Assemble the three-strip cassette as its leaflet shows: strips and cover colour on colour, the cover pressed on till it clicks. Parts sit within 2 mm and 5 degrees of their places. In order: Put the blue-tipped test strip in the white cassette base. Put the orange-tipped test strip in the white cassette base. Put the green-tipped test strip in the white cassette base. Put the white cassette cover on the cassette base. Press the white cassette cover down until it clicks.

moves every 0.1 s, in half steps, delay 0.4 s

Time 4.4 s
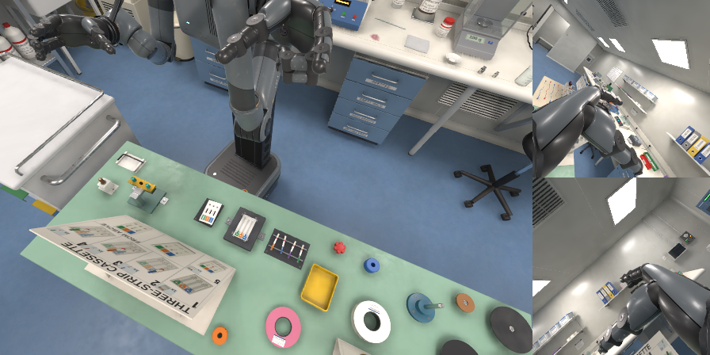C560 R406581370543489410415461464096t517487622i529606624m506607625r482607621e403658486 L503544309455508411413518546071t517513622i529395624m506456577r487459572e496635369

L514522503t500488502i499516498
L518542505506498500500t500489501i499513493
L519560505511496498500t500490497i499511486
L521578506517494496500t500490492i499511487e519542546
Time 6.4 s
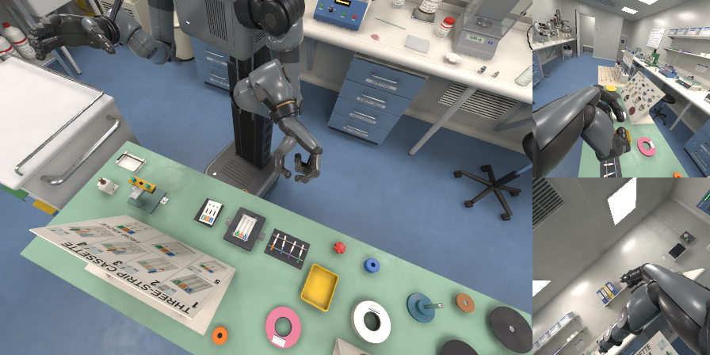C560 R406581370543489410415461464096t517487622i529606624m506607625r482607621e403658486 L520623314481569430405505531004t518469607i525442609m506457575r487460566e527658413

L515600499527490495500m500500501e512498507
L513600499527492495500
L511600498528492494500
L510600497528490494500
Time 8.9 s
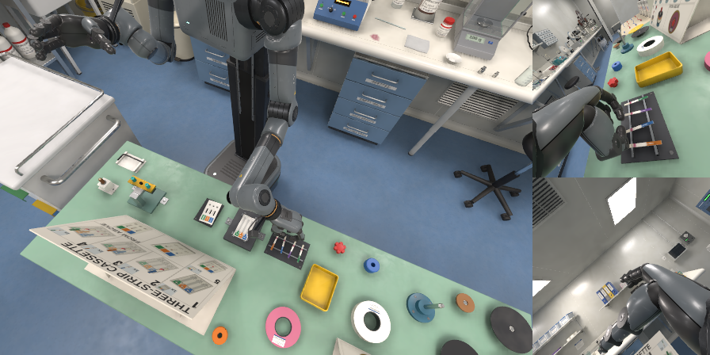C560 R406581370543489410415461464096t517487622i529606624m506607625r482607621e403658486 L525701306503599488401504511001t517466607i525441609m506456575r487459567e520657403

hold
L500502500
hold
Lt500500501
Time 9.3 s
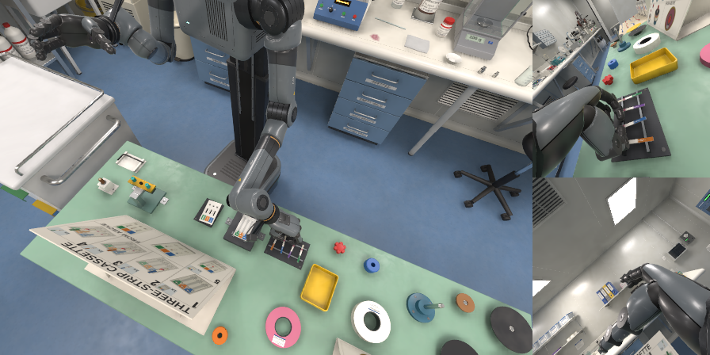C560 R406581371543489410415461464096t517487622i529606624m506607625r482607621e403658486 L524704305503599487401505512001t518466607i525441609m506456575r487459567e520657402

Lt500497501i500502500
L500502500501500498500t500495501i500505500
hold
Lt500497500i500505500
Lt500497500i500505500
Lt500501499i500501499
Lt500500499i500502498m500500498r500500498
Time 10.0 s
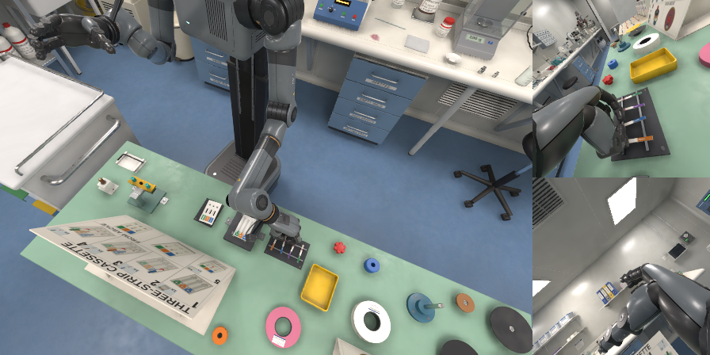C560 R406581371543489410415461464096t517487622i529606624m506607625r482607621e403658486 L524704305504599487401505512000t518462607i525445609m506456575r487459567e519657402

Lm500500497r500500497
Lt500498500i500503499m500500497
Lm500500497r500500497
Lm500500497
Lr500500498
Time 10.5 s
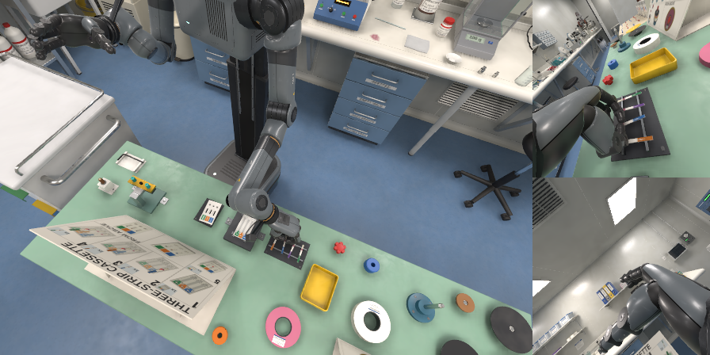C560 R406581370543489410415461464096t517487622i529606624m506607625r482607621e403658486 L524704305504599487401506512000t518462607i525446609m506456574r487459566e519657402

L500496500
L497490503
L484482509499502502500
L470474517501504503500
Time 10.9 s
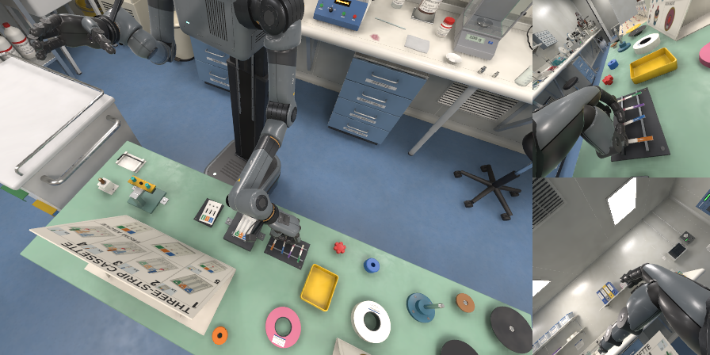C560 R406581371543489410415461464096t517487622i529606624m506607625r482607621e403658486 L524704305504599487401506512000t518462607i525447609m506456570r487459562e520657402

L451474527501506503500e507502511
L435478535501506503500e508502514
L427486541501508503500e493504519
L422492541503510503500e481506523
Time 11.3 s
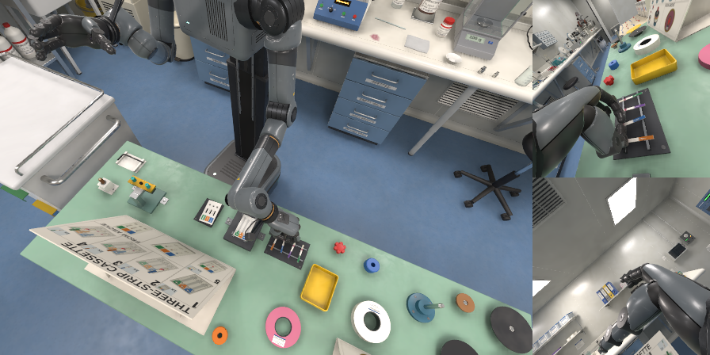C560 R406581370543489410415461464096t517487622i529606624m506607625r482607621e403658486 L522701306503599487401505513000t517462608i524447609m506456569r487459562e519658404

L433498535503508503500
L449504528501506503500
L465508519501506503500
L481510510501504503500
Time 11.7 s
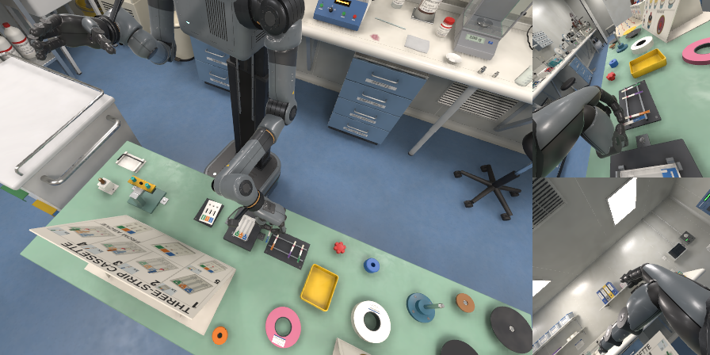C560 R406581370543489410415461464096t517487622i529606624m506607625r482607621e403658486 L508697314500599488402503518000t517462608i524447609m506456569r487459562e518658408

hold
hold
hold
L497500497
